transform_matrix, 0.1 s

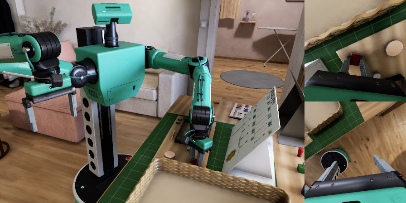R 445 -532 304, 0 0 -100, 0 -100 0, 110. L 672 -94 25, -1 0 -100, -97 23 1, 29. Base. Camera 1054 -788 624, -61 68 -40, 74 67 1
right matrix: 1.000 0.000 -0.002 0.445 0.000 -1.000 0.002 -0.532 -0.002 -0.002 -1.000 0.304; gripper: 0.110
left matrix: -0.226 -0.974 -0.008 0.672 -0.974 0.226 0.002 -0.094 -0.001 0.008 -1.000 0.025; gripper: 0.029
base: 0.000 0.000 0.000

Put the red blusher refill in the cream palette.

right matrix: 1.000 0.000 -0.001 0.445 0.000 -1.000 0.001 -0.532 -0.001 -0.001 -1.000 0.304
left matrix: -0.226 -0.974 -0.009 0.670 -0.974 0.226 0.004 -0.082 -0.002 0.010 -1.000 0.043; gripper: 0.023
